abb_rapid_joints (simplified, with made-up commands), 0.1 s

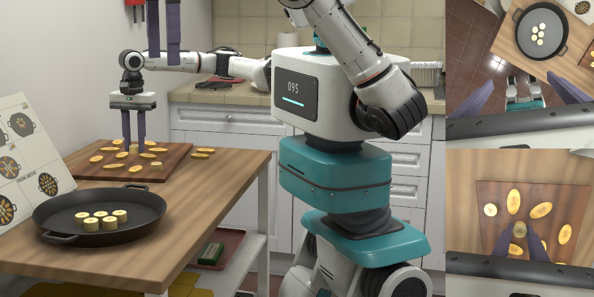R joints 73 88 -68 92 89 -95 -49, 383 -550 74, 1 0 -100, 80 -60 1, 32. L joints 147 -14 -136 38 -14 109 -140, 439 -19 405, 0 0 -100, 0 -100 0, 128. Torso joints 342. Base. Camera 804 1228 556, -36 -90 -26, -93 37 -1
T_ROB_R: MoveAbsJ [73.1,87.5,-67.6,91.7,89.2,-95.2,-49.1], v10, fine, tool0;
T_ROB_R: g_MoveTo 32.0;
T_ROB_L: MoveAbsJ [147.4,-13.6,-135.6,38.2,-14.4,108.6,-140.3], v10, fine, tool0;
T_ROB_L: g_MoveTo 128.0;
Set_torso [341.8];
Set_base [0.0,0.0,0.0];

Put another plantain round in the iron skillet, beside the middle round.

T_ROB_R: MoveAbsJ [75.7,81.9,-67.2,93.3,88.2,-99.0,-45.8], v300, fine, tool0;
T_ROB_R: g_MoveTo 28.2;
T_ROB_L: MoveAbsJ [147.5,-13.4,-135.6,38.9,-14.4,108.2,-140.3], v30, fine, tool0;
Set_torso [343.3];
